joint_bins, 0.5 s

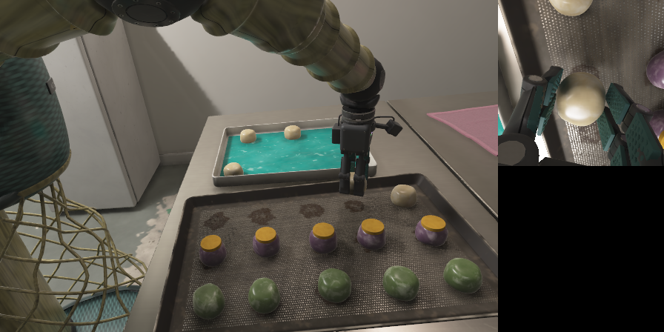R joints 107 47 48 91 103 61 -100, 795 -354 72, 0 1 -100, -68 -73 0, 52. Torso joints 690. Base. Camera 407 -894 496, 23 84 -49, 94 -32 -11

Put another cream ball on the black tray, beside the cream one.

118 126 126 122 125 118 126 112 128 128 128 128
